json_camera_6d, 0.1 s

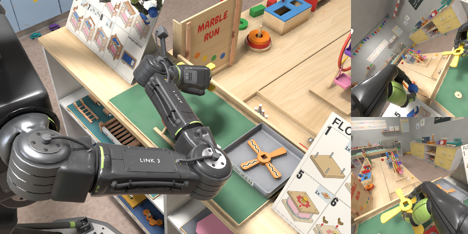R 58 -111 1221, 6 3 100, 100 5 -6, 20, tips 16 22 124, 16 68 126, 7 45 63, -10 43 56, -22 41 51. L -69 -315 1272, 27 49 83, -94 32 12, 13, tips 15 -27 124, 15 -65 126, 6 -45 63, -10 -43 56, -22 -41 51. Base. Camera 994, 0 -68 -73
{"right": {"position": [0.058, -0.111, 1.221], "rotation": [0.052, -0.998, 0.024, 0.997, 0.051, -0.063], "gripper": 0.020, "thumb": [0.016, 0.022, 0.124], "index": [0.016, 0.068, 0.126], "middle": [0.007, 0.045, 0.063], "ring": [-0.010, 0.043, 0.056], "little": [-0.022, 0.041, 0.051]}, "left": {"position": [-0.069, -0.315, 1.272], "rotation": [0.209, 0.808, -0.551, -0.939, 0.323, 0.117], "gripper": 0.013, "thumb": [0.015, -0.027, 0.124], "index": [0.015, -0.065, 0.126], "middle": [0.006, -0.045, 0.063], "ring": [-0.010, -0.043, 0.056], "little": [-0.022, -0.041, 0.051]}, "base": [0.000, 0.000, 0.000]}

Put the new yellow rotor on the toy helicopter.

{"right": {"position": [0.069, -0.098, 1.211], "rotation": [0.053, -0.998, 0.027, 0.997, 0.051, -0.062], "gripper": 0.004, "thumb": [0.018, 0.043, 0.119], "index": [0.019, 0.048, 0.119], "middle": [0.007, 0.045, 0.063], "ring": [-0.010, 0.043, 0.056], "little": [-0.021, 0.040, 0.052]}, "left": {"position": [-0.069, -0.315, 1.272], "rotation": [0.210, 0.808, -0.551, -0.939, 0.323, 0.117], "gripper": 0.000, "thumb": [0.015, -0.036, 0.122], "index": [0.016, -0.055, 0.123], "middle": [0.006, -0.045, 0.063], "ring": [-0.011, -0.043, 0.055], "little": [-0.022, -0.041, 0.051]}, "base": [0.000, 0.000, 0.000]}
